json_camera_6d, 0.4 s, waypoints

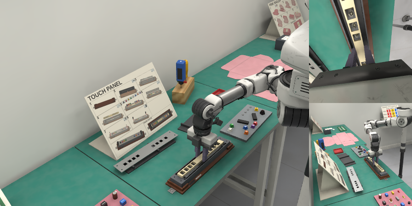R 188 214 1310, 4 86 50, 73 32 -61, 23. Base. Camera 919, -6 -85 -52
{"arm": {"position": [0.188, 0.214, 1.310], "rotation": [0.685, -0.393, 0.613, 0.727, 0.319, -0.608], "gripper": 0.023}, "base": [0.000, 0.000, 0.000]}

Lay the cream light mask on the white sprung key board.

{"arm": {"position": [0.190, 0.218, 1.314], "rotation": [0.684, -0.408, 0.604, 0.727, 0.320, -0.608], "gripper": 0.000}, "base": [0.000, 0.000, 0.000]}
